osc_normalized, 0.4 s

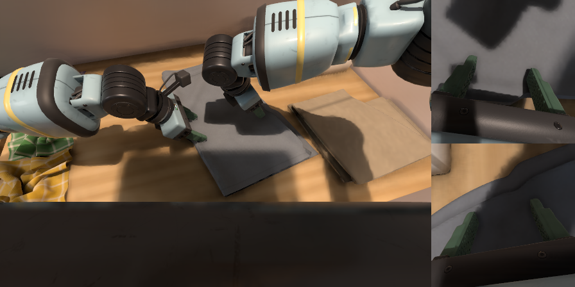R 541 -116 831, 22 -51 -83, -92 -39 0, 71. L 464 53 825, 21 -52 -83, -93 -38 0, 69. Base. Head 0 62. Camera 203 0 1213, 47 0 -88, 0 -100 0

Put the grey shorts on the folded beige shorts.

[0.000, 0.001, -0.073, 0.000, 0.000, 0.000, -0.24, -0.001, -0.003, -0.059, 0.000, 0.000, 0.000, -0.26, 0.000, 0.000, 0.000, 0.000, 0.000]
